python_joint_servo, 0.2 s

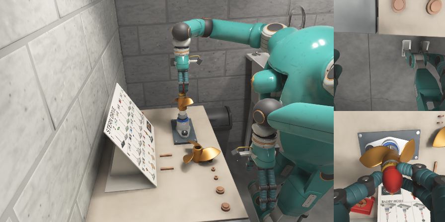R joints 91 60 -62 108 97 -96 -23, 441 -159 1018, 1 1 -100, -1 100 1, 17, tips 0 -16 144, 12 17 145, -12 20 145. L joints 53 97 -53 143 -94 75 -27, 276 308 906, 0 0 -100, 0 -100 0, 126, tips 0 75 145, 12 -74 147, -12 -74 147. Torso joints 473. Base. Camera 535 842 1453, -2 -88 -47, -100 5 -5
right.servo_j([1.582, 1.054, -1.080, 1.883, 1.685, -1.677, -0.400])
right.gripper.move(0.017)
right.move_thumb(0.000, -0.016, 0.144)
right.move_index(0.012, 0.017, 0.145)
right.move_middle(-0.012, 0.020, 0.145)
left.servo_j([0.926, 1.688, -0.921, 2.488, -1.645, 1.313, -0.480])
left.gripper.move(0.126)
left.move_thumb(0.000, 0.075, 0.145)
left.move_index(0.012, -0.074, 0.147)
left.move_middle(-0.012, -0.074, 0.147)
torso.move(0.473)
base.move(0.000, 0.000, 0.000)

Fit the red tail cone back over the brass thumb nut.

right.servo_j([1.583, 1.055, -1.081, 1.881, 1.686, -1.682, -0.403])
right.gripper.move(0.018)
right.move_thumb(0.000, -0.016, 0.143)
right.move_index(0.012, 0.018, 0.145)
right.move_middle(-0.012, 0.021, 0.145)
left.servo_j([0.925, 1.684, -0.923, 2.487, -1.647, 1.315, -0.478])
